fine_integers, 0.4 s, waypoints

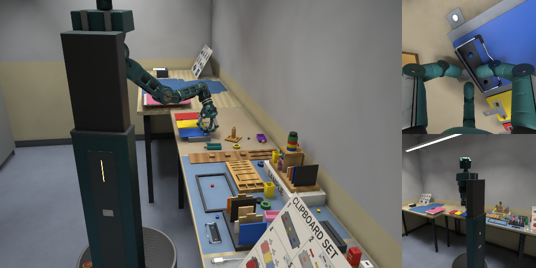R 413 -395 838, -1 0 -100, 67 74 -1, 26, tips 0 -21 136, 18 11 136, -18 11 136. Base. Camera -1305 -521 1569, 91 9 -40, 10 -99 1
41311,-39451,83758,-11355,-29255,87,2588,0,-2143,13640,1840,1063,13621,-1822,1052,13619,0,0,0

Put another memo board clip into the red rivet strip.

41327,-39360,85725,-11379,-29235,111,2563,0,-2129,13644,1879,1038,13616,-1867,1016,13614,-19,0,-2
